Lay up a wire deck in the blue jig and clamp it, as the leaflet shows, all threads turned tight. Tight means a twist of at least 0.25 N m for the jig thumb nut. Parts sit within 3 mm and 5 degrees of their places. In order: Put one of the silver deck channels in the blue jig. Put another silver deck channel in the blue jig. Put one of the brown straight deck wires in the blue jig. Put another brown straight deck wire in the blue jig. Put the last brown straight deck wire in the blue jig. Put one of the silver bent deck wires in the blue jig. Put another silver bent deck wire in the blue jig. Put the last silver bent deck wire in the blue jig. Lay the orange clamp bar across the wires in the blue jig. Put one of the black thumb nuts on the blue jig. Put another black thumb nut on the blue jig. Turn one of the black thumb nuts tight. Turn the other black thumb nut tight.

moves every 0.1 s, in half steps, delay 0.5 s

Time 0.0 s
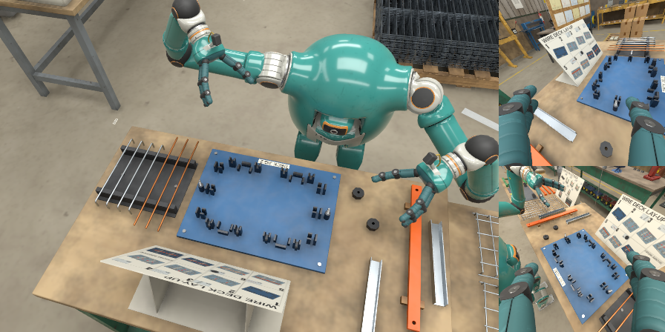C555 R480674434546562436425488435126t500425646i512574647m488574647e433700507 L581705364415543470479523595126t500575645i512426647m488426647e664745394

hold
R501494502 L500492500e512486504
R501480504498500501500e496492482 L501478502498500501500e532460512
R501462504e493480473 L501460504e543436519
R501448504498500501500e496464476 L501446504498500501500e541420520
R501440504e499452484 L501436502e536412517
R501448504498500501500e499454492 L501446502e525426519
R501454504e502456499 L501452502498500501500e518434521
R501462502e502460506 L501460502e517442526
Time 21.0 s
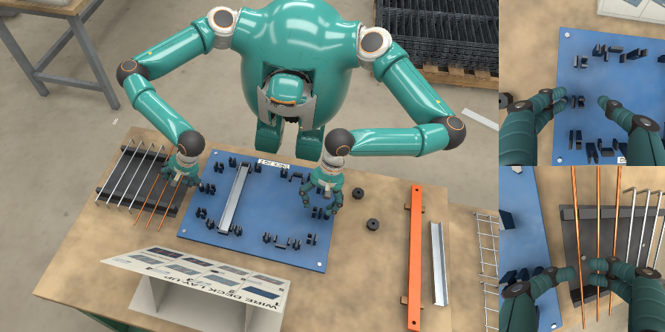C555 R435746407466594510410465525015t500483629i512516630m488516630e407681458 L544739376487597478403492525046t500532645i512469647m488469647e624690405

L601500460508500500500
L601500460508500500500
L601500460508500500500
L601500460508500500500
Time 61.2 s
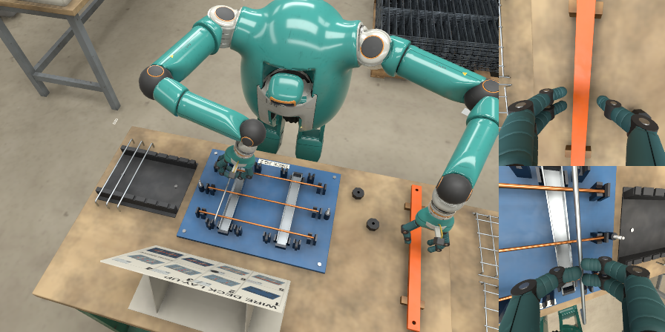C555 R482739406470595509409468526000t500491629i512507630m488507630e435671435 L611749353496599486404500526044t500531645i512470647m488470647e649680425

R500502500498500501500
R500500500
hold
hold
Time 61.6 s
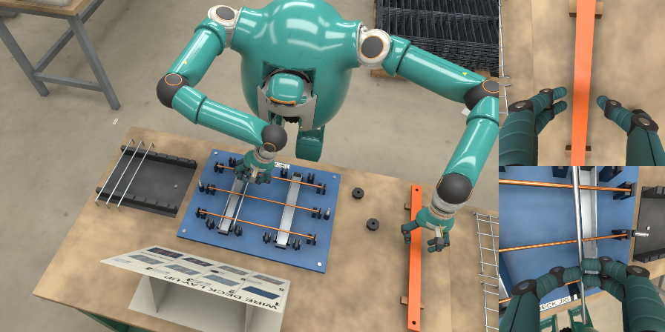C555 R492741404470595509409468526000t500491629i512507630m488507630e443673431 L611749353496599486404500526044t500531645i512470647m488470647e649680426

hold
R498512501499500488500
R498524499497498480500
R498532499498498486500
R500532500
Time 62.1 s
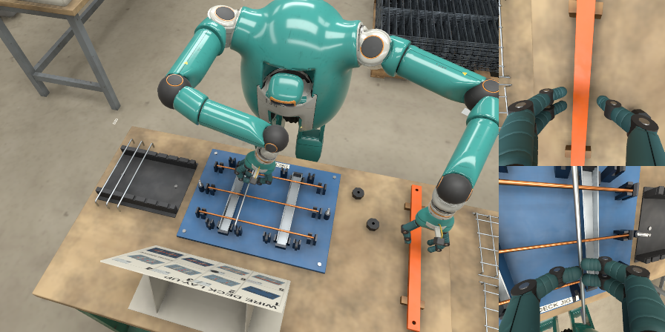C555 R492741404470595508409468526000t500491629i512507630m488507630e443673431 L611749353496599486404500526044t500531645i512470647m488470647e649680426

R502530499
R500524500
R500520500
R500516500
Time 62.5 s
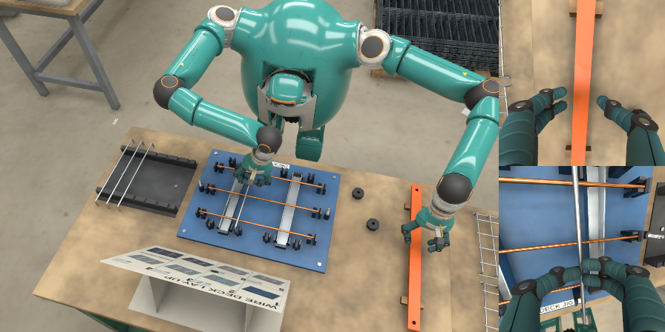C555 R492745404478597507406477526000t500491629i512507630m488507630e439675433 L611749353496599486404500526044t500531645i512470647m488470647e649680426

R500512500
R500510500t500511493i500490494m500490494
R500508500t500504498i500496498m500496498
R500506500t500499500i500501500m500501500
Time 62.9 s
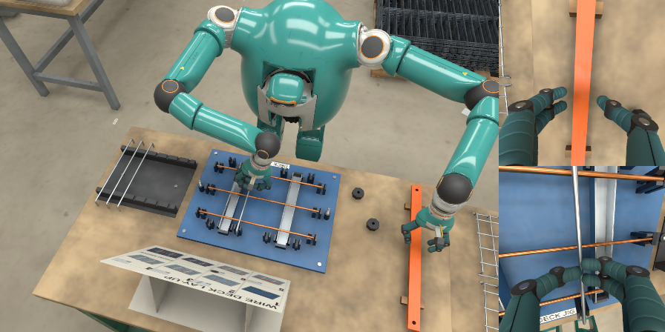C555 R492751404478597507406477525000t500491629i512507630m488507630e439680433 L611749353496599486404500526044t500531645i512470647m488470647e649680426

Rt500498500i500502500m500502500
Rt500496500i500504500m500504500
Rt500495500i500505500m500505500
Rt500493500i500509500m500508500
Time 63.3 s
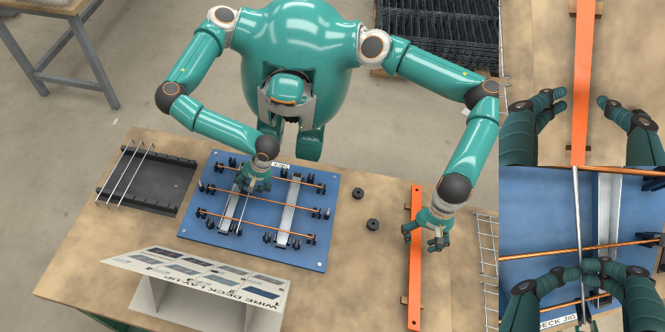C555 R492754404479597507406477525000t500491629i512507630m488507630e439681433 L611749353496599486404500526044t500531645i512470647m488470647e649680426

Rt500496500i500506500
Rm500504500
R500496500
R502480499499500498500
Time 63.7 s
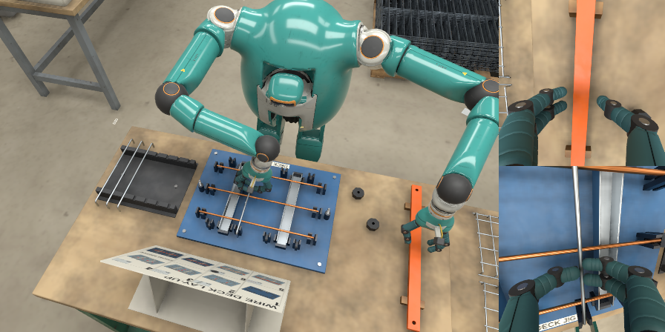C555 R492754404479597507406477526004t500488629i512509630m488509630e439681433 L611749353496599486404500526044t500531645i512470647m488470647e649680426

R500464500499500496500
R488450503498500492500
R467446509497500490500
R438456517497500488500
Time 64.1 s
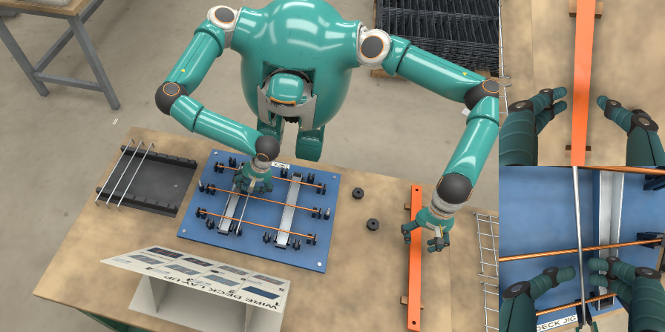C555 R492754404479597507406477526015t500483629i512516630m488516630e439681433 L611749353496599486404500526044t500531645i512470647m488470647e649680426

R416474525497500488500
R402488529499502488500
R398496528499500488500
R398500528496500487500
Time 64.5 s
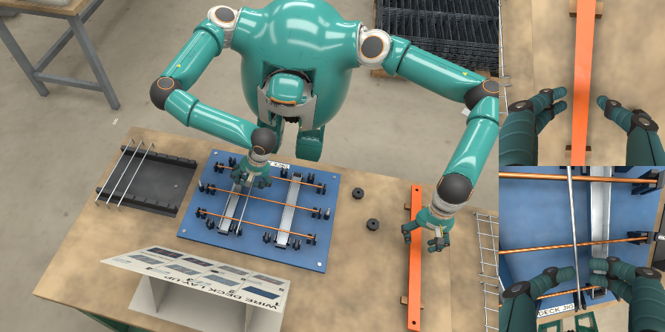C555 R490746404483598506405482526016t500483629i512516630m488516630e436678434 L611749353496599486404500526044t500531645i512470647m488470647e649680426

R400500528496500487500
R398500530497500488500
R398500530497500488500e447480600
R398500530498500486500
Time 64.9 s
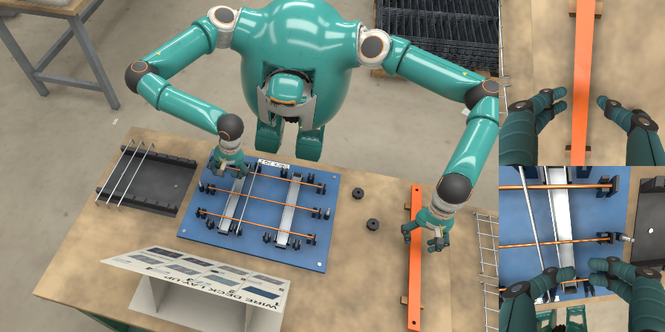C555 R472740409491600503404491527016t500483629i512516630m488516630e418674446 L611749353496599486404500526044t500531645i512470647m488470647e649680426

R398500528498500486500
R398502528497500488500
R398500528497500488500
R398500528496500487500
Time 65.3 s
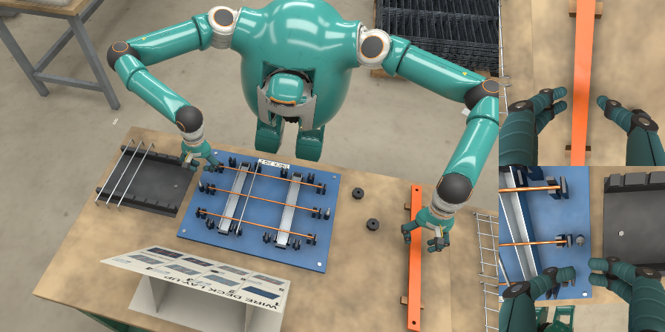C555 R448741416502600499404502527016t500483629i512516630m488516630e398671473 L611749353496599486404500526044t500531645i512470647m488470647e649680426

R398500528496500487500
R398498528497500488500
R400500530497500488500
R400502530496500487500
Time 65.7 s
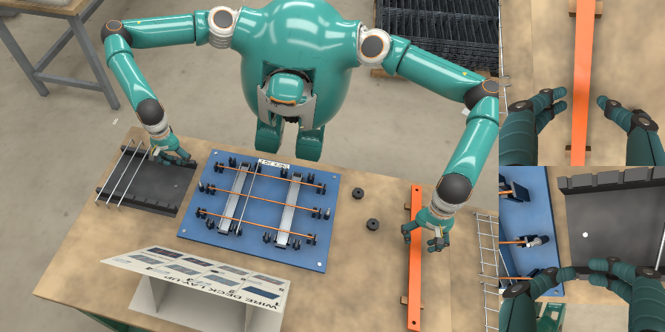C555 R426740422512599497404513527016t500483629i512516630m488516630e392668492 L611749353496599486404500526044t500531645i512470647m488470647e649680426

R398502528496500487500
R400502528497500488500
R408506527497498488500
R421518524497498490500e498512486
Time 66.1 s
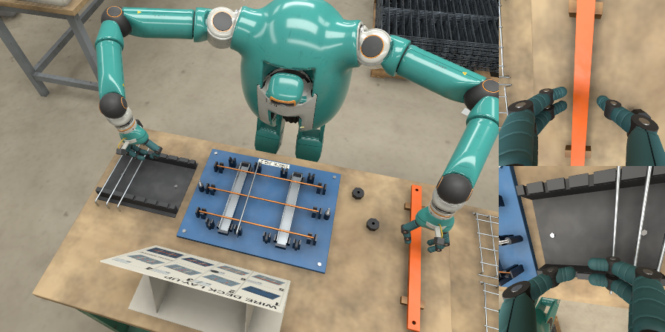C555 R404740428522597494406523526016t500483629i512516630m488516630e391665504 L611749353496599486404500526044t500531645i512470647m488470647e649680426

R440528516498500492500e497520482
R469532507498500494500e498522484
R490532503499500496500
R500518500
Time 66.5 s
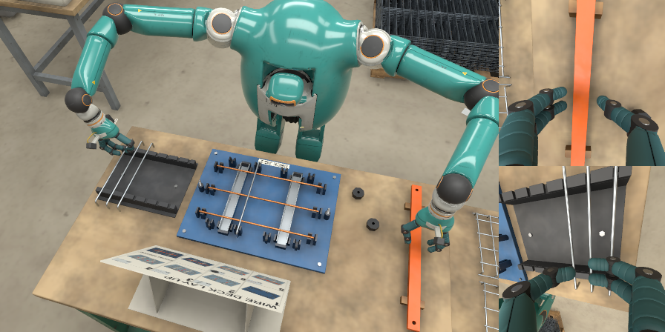C555 R383741434532594491409533525016t500483629i512516630m488516630e391667506 L611749353496599486404500526044t500531645i512470647m488470647e649680426

hold
hold
R500500500
hold
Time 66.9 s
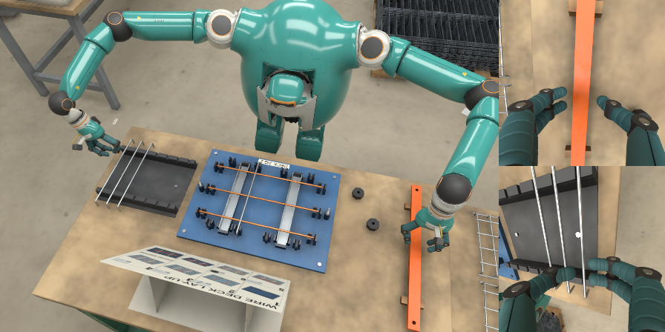C555 R375747435537592489411538524016t500483629i512516630m488516630e390671503 L611749353496599486404500526044t500531645i512470647m488470647e649680426

hold
R505514496
R509526495
R511530495499500498500
R510526497
R508520498
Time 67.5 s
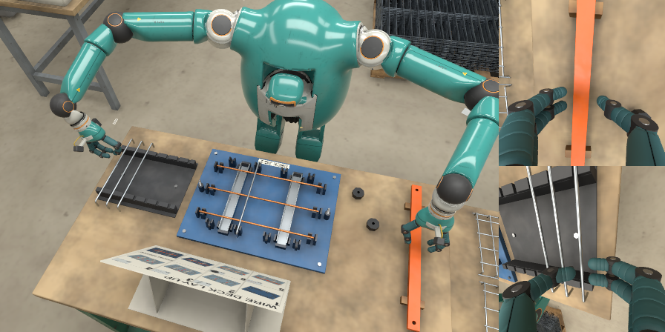C555 R375748436537592489411538525016t500483629i512516630m488516630e390671503 L611749353496599486404500526044t500531645i512470647m488470647e649680425

R506512498t500505500i500496500m500496500
R502508499t500506500i500495500m500495500
R502506499
Rt500504500i500495500m500495500
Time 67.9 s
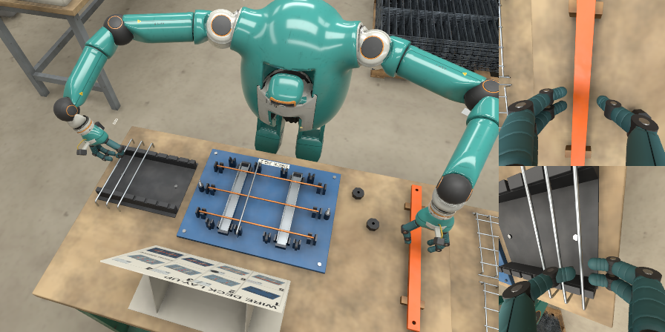C555 R377753435537592489411539525016t500483629i512516630m488516630e390674502 L611749353496599486404500526044t500531645i512470647m488470647e649680425

Ri500495500m500495500
Rt500500501i500495500m500495500
Rt500497500i500495500m500495500
Rt500502498i500498499m500498499
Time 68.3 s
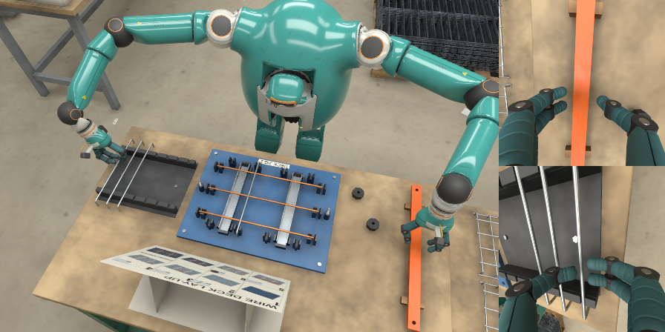C555 R378755434537592489411539525010t500486629i512514630m488514630e390674502 L611749353496599486404500526044t500531645i512470647m488470647e649680425

Rt500510493i500494496m500495496
Rt500516489i500490493m500491493
Ri500490493m500490493
Rt500515490i500488493m500488493
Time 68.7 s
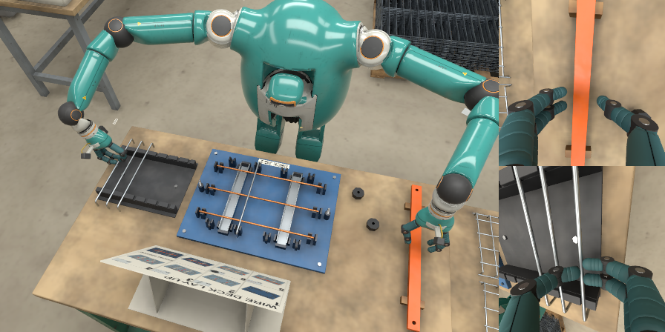C555 R378756434537592489411539525002t500489630i512509631m488509631e390674502 L611749353496599486404500526044t500531645i512470647m488470647e649680425

R498496501t500516490
R498492501t500516489i500488492
R500488500i500487492m500487492
R502484499
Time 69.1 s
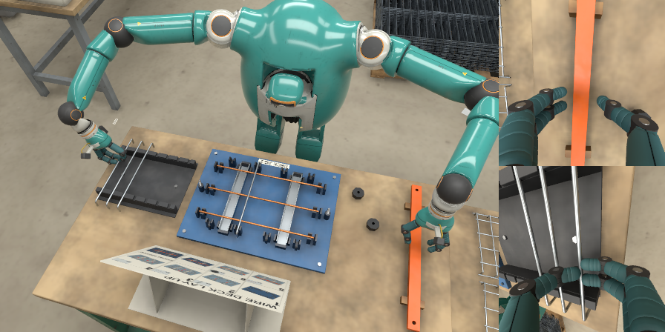C555 R378756434537592489411539525000t500490628i512507630m488507630e390674502 L611749353496599486404500526044t500531645i512470647m488470647e649680425

R500474500
R502460499
R515446496
R533440491
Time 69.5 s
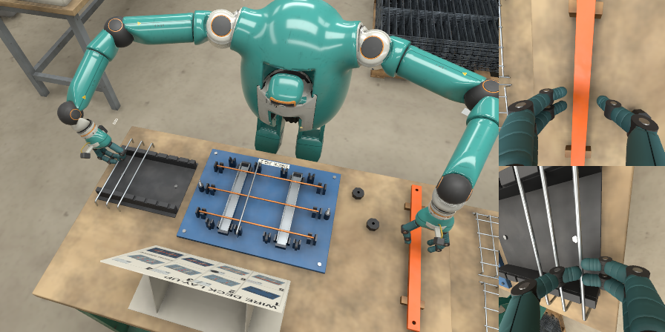C555 R378755434537592489411539525000t500491629i512507631m488507630e390674502 L611749353496599486404500526044t500531645i512470647m488470647e649680425

R560450484
R585466479500500500500
R599484475
R603496474
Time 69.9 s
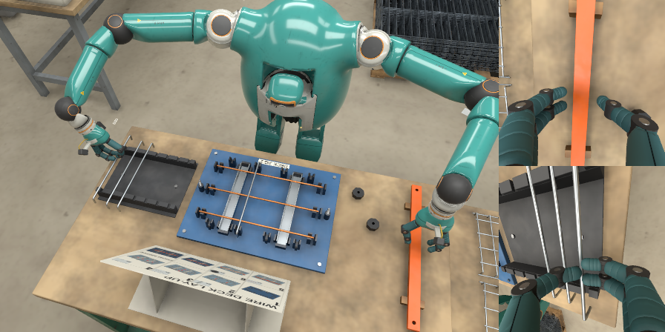C555 R378750434537592489411539525000t500491629i512507631m488507630e390672503 L611749353496599486404500526044t500531645i512470647m488470647e649680425

R604500471
R604498471498500499500e501498481
R604500471e501498475
R605498473
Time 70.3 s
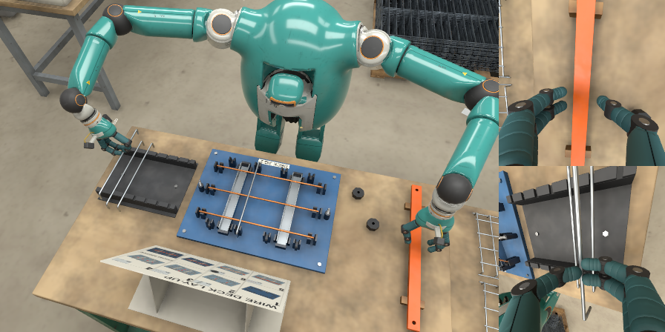C555 R391739431537592489411538524000t500491629i512507631m488507630e391666507 L611749353496599486404500526044t500531645i512470647m488470647e649680425

R605500473
R602498472498500501500
R604500471
R605500473
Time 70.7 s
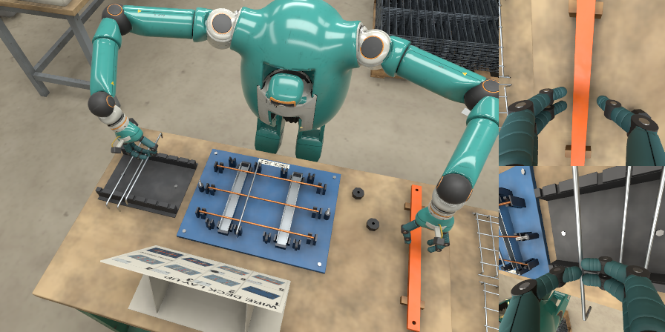C555 R416738425537592489411539524000t500491629i512507631m488507630e391665503 L611749353496599486404500526044t500531645i512470647m488470647e649680425

R603500474
R601500474e519512433
R589502477
R575504479
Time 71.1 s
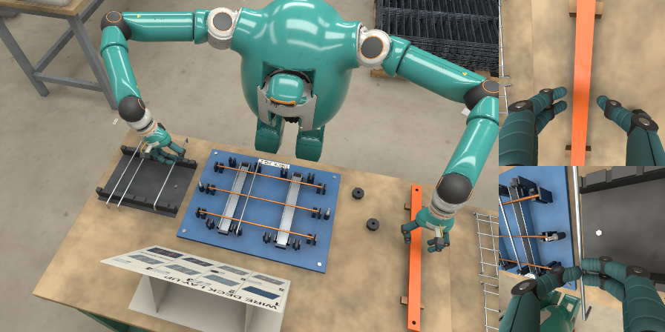C555 R438739419536592489411538524000t500491629i512507631m488507630e392669493 L611749353496599486404500526044t500531645i512470647m488470647e649680425

R555512487
R537512490498500499500
R517510495
R506504500
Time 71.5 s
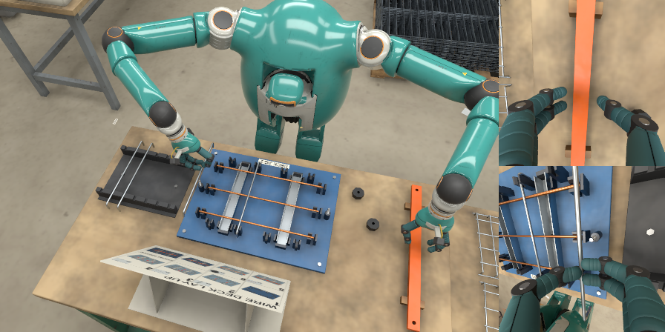C555 R460739414536592489411538524000t500491629i512507631m488507630e396672478 L611749353496599486404500526044t500531645i512470647m488470647e649680426

R500500500
hold
hold
hold
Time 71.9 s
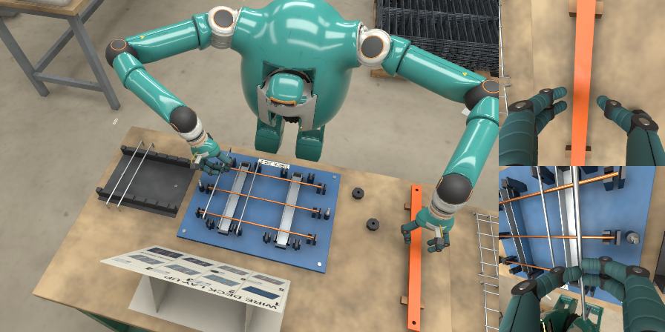C555 R471741411537592489411539524000t500491629i512507631m488507630e399675471 L611749353496599486404500526044t500531645i512470647m488470647e649680426

R500512500499500488500
R502524499498500478500
R500530500498500484500
R500530500
R500530500
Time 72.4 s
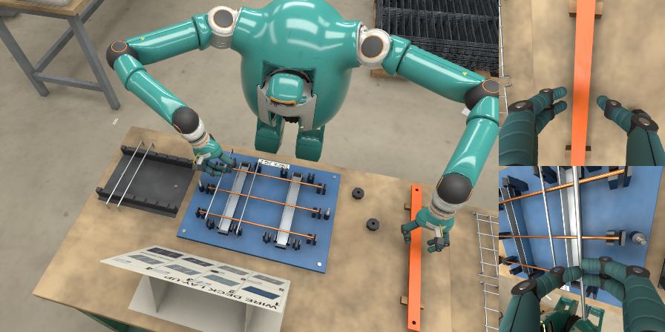C555 R471741411537592488411539524000t500491629i512507631m488507630e399675471 L611749353496599486404500526044t500531645i512470647m488470647e649680426

R500526500
R500520500
R500516500
R500512500
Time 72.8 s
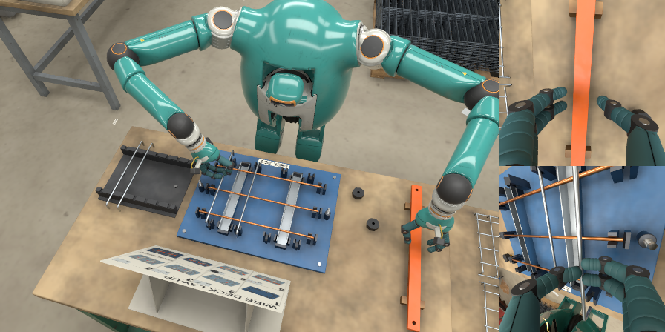C555 R471745411546588487415548524000t500491629i512507631m488507630e397679474 L611749353496599486404500526044t500531645i512470647m488470647e649680426

R500510500t500512492i500489493m500490494
R500508500t500504497i500496498m500496498
R500506500t500499500i500501500m500501500
Rt500498500i500502500m500502500
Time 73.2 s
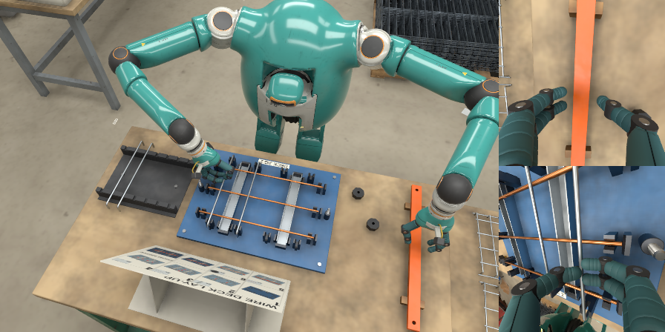C555 R471751411546588487416548524000t500491629i512507631m488507630e398682474 L611749353496599486404500526044t500531645i512470647m488470647e649680426

Rt500496500i500504500m500504500
Rt500495500i500505500m500505500
Rt500494500i500507500m500507500
hold
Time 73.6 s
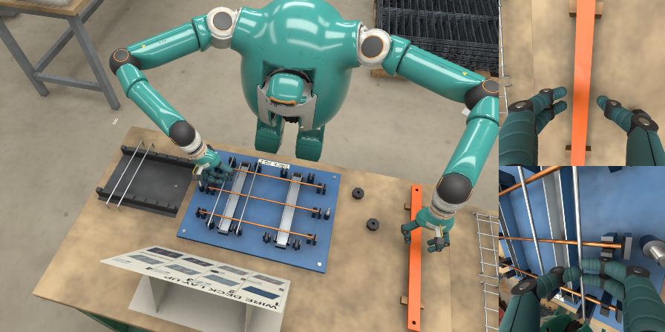C555 R471753411546588487416548524000t500491629i512507631m488507630e398683474 L611749353496599486404500526044t500531645i512470647m488470647e649680426

hold
R492484502
R485466504
R477448506
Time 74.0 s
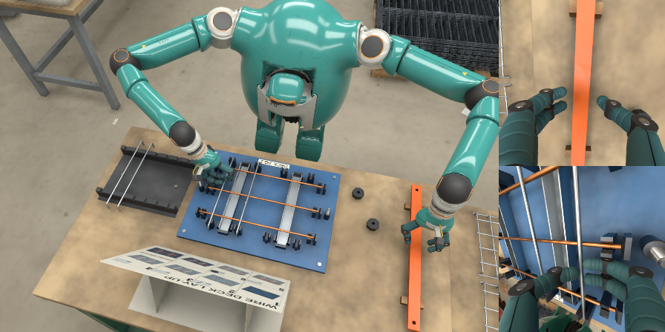C555 R471753411546588487416548524008t500486629i512511631m488511630e398683474 L611749353496599486404500526044t500531645i512470647m488470647e649680426

R467442509499500498500e488460530
R440456515
R415476521
R401490525
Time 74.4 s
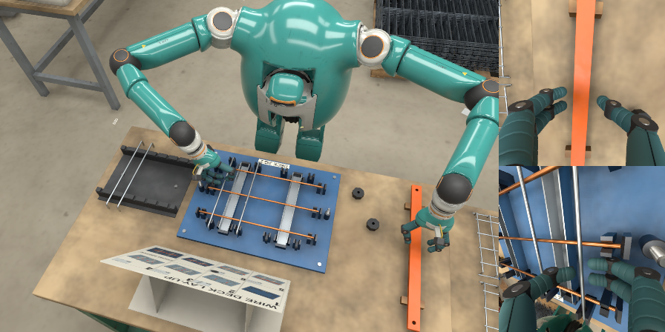C555 R471752411546588487416548524015t500483629i512516631m488516630e397683474 L611749353496599486404500526044t500531645i512470647m488470647e649680426

R397496524
R397498524501500498500
R397500524
R395500525
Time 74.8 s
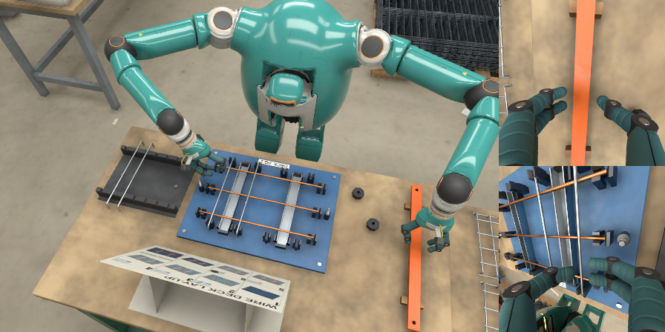C555 R460741414547587486416549524015t500483629i512516631m488516630e393674485 L611749353496599486404500526044t500531645i512470647m488470647e649680426

R397500524
R397500524
R397500524
R397502526e501490510
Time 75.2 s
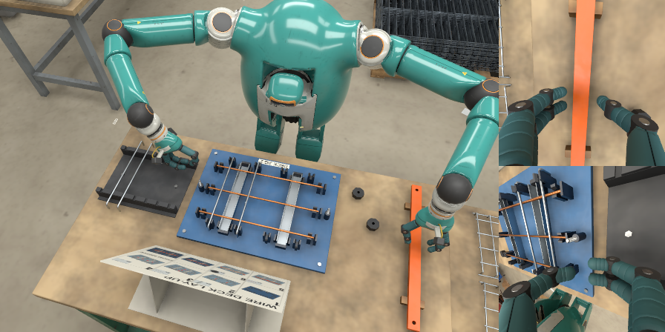C555 R438740419548587487417550524015t500483629i512516631m488516630e391671498 L611749353496599486404500526044t500531645i512470647m488470647e649680426

R397502526500500500500e500498506
R399500524e498510499
R403508525e497516490
R418514518500500500500e498520484
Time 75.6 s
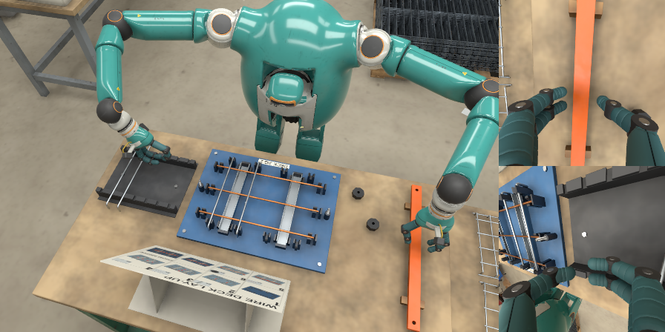C555 R416740424548586486417550523015t500483629i512516631m488516630e391669504 L611749353496599486404500526044t500531645i512470647m488470647e649680426

R440528515e499524480
R471538506e500522484
R496534499e499514490
R506524498
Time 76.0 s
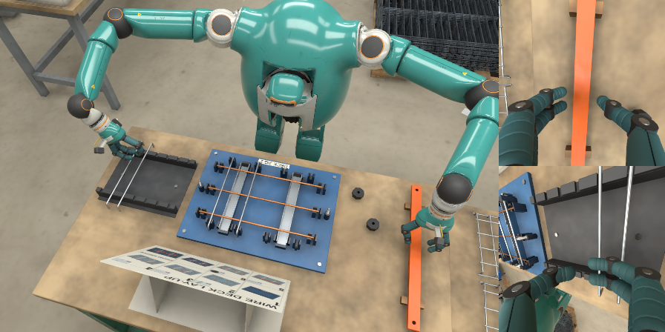C555 R394741429549586486417551523015t500483629i512516631m488516630e390670505 L611749353496599486404500526044t500531645i512470647m488470647e649680425

R504508499500500500500
hold
hold
hold
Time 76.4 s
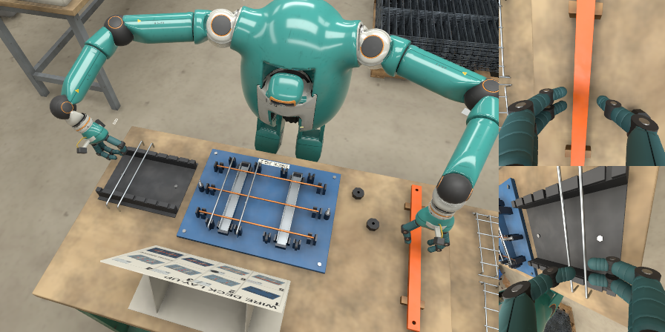C555 R383745431549586485417551523015t500483629i512516631m488516630e390674502 L611748353496599486404500526044t500531645i512470647m488470647e649680426

R507512496
R513524494
R515528496
R512524497
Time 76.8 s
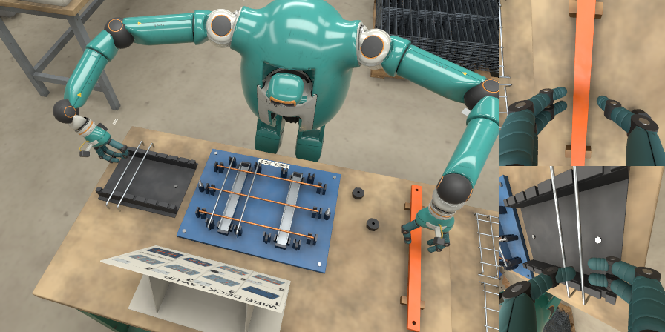C555 R384748431549586486417551523015t500483629i512516631m488516630e390675501 L611749353496599486404500526044t500531645i512470647m488470647e649680426

R510518497
R508512498t500505500i500496500m500496500
R506508498i500495500m500495500
R502506499t500505500i500495500
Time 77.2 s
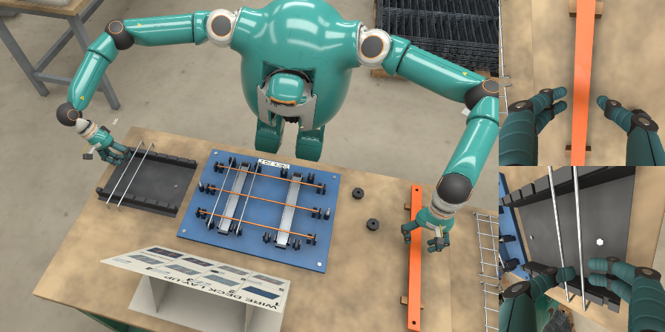C555 R386752430549586486417551523015t500483629i512516631m488516630e390677501 L611749353496599486404500526044t500531645i512470647m488470647e649680426

Rt500504500i500495500m500495500
R500500500i500495500m500495500
Rt500498500i500495500m500495500
Ri500495500m500495500
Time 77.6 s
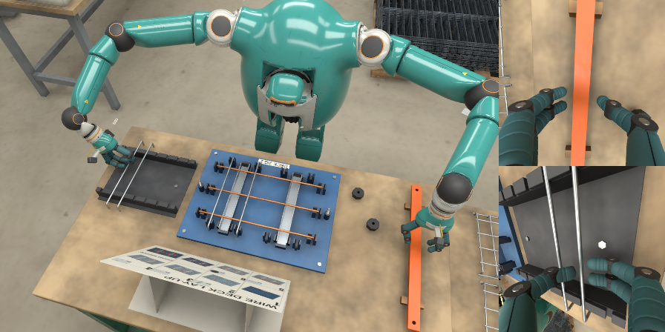C555 R387755430549586486417551523012t500485629i512514631m488514631e390678500 L611749353496599486404500526044t500531645i512470647m488470647e649680426

Rt500503498i500498498m500498498
Rt500510494i500493495m500494495
Rt500516490i500489492m500490492
hold
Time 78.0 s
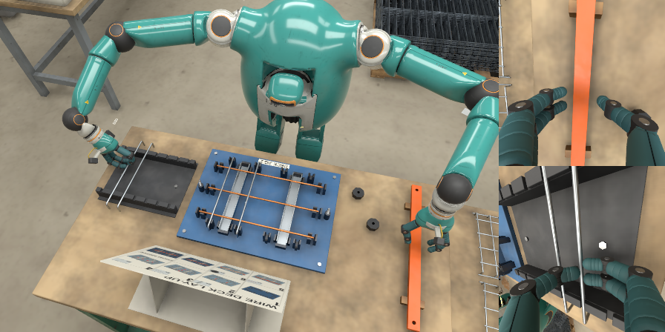C555 R388756430549586486417551523002t500489629i512509631m488509631e390678500 L611749353496599486404500526044t500531645i512470647m488470647e649680426

Rt500515490i500488493m500488493
R500498500t500515490
R500494500t500516489i500487492m500487492
R500488500
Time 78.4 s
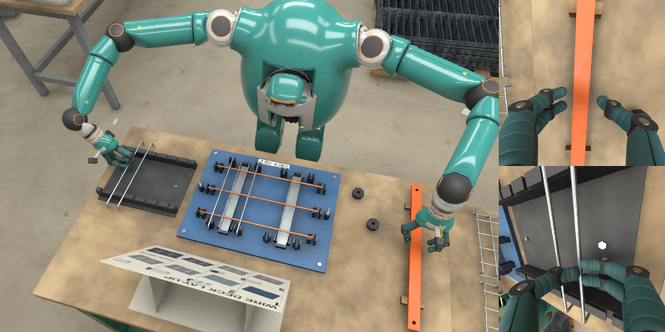C555 R388756430549586486417551523000t500489628i512506630m488507630e390678500 L611749353496599486404500526044t500531645i512470647m488470647e649680426

R500482500
R500472500
R502460499
R513446496
R531442491
